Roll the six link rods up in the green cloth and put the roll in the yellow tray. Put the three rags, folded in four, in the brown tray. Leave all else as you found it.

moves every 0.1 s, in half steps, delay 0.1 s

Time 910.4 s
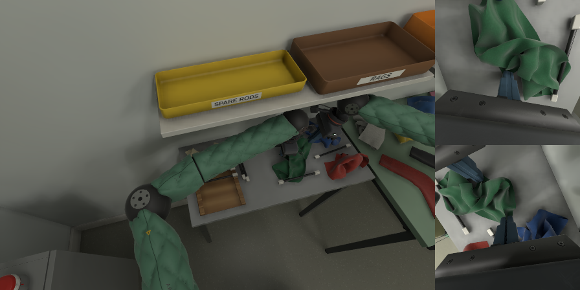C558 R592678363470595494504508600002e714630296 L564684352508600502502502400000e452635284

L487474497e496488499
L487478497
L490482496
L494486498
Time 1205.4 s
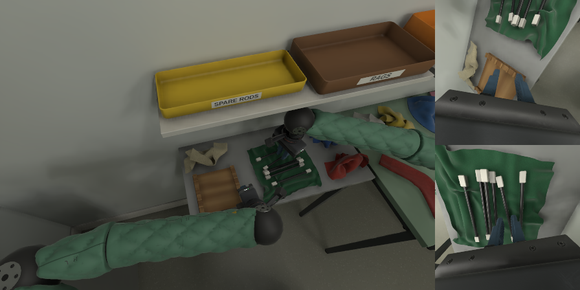C558 R560678347500600500444500583017e681640314 L522671306492579561537559429034e405617245

hold
R504498490502506501497e500498500
R506498478502512501493
R508498470500518500500
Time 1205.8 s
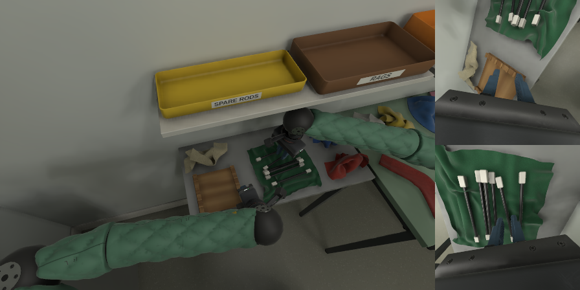C558 R560678346500600500445500583014e681639314 L522671306492579561537559429034e405618245

R509500465500522500500
R509502465500522500500
R508500467500520500491
R507500474499516502500
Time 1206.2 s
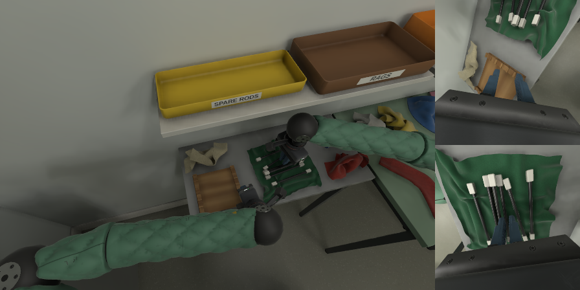C558 R562679340500600501457499590009e684640313 L522671306492579561537559429034e405618245

R504502483499510502500
R504504490
R500504494498502499500
R500506497
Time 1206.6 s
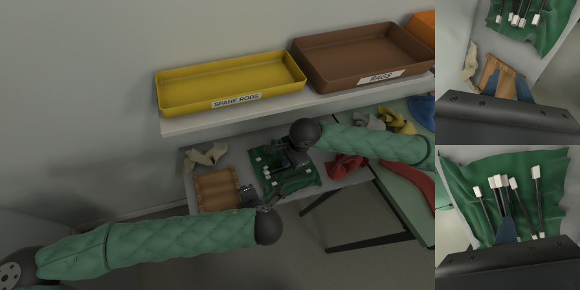C558 R563680336499600500465500594000e685641312 L522671306492579561537559429034e405618245

R500508497
R501508498
R501508498
R501508498
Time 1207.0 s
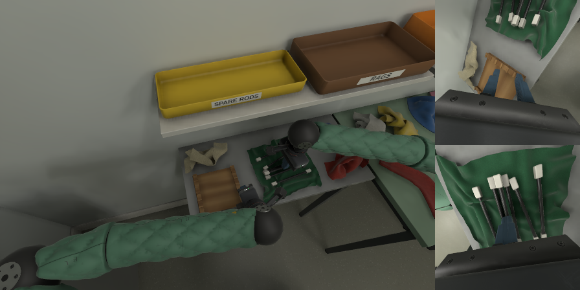C558 R563681336500600499465501594000e685642312 L522671306492579561537559429034e405618245

R501510498
R500504500
R498502499
hold
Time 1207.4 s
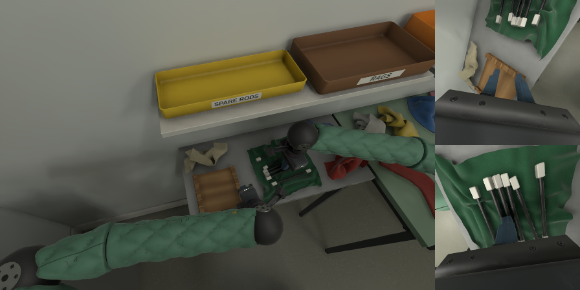C558 R563684336500600499465501594000e685643312 L522671306492579561537559429034e405618245

hold
R501496498
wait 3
R501488498
R501482498
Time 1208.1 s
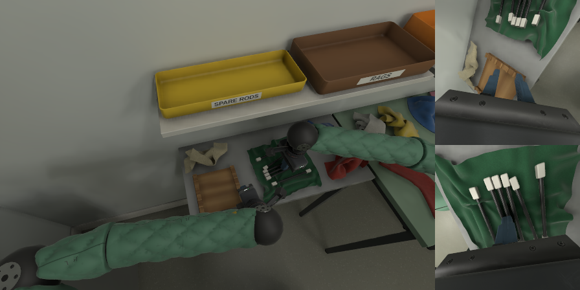C558 R563684336500600499465501594000e685643312 L522671306492579561537559429034e405618245

R500478497
R500480500500498500510
R498482509500492500508
R496486520500486500511
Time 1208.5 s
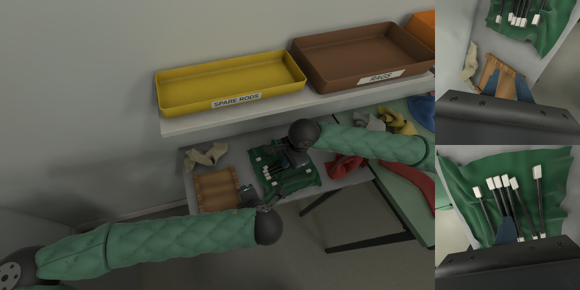C558 R563680337500600499463500593002e685641312 L522671306492579561537559429034e405618245

R492490533502478501500
R492492543502472501511
R492492540501474498500
R494494529501482498500e479494509
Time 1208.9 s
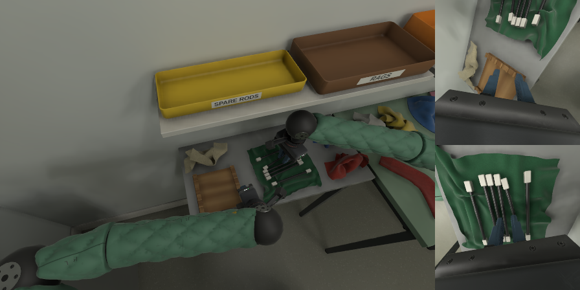C558 R561678345500600500448500585017e682640314 L522671307492579561537559429034e405618245

R495496515500490500500e488498505
Re492498503
hold
hold
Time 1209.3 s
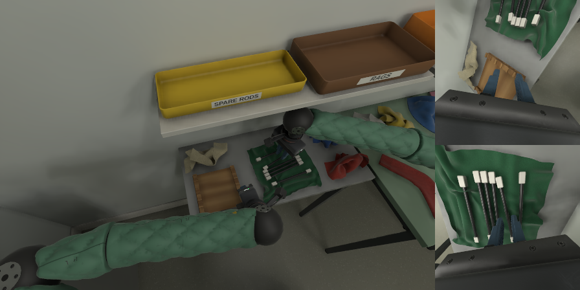C558 R560678347500600500444500583017e681639314 L522671306492579561537559429034e405618245

hold
R500504497
R500512497
R500518497
R501518498
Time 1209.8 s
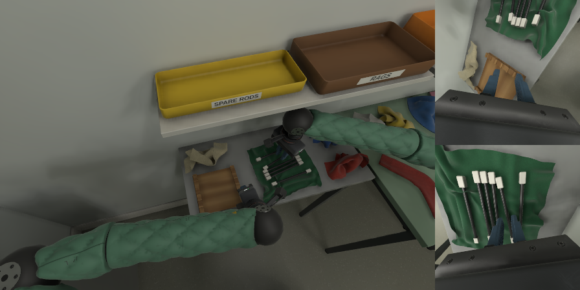C558 R560680346500600499444500583017e681640314 L522671306492579561537559429034e405617245

R501518498
R501518498
R500514497
R500510497
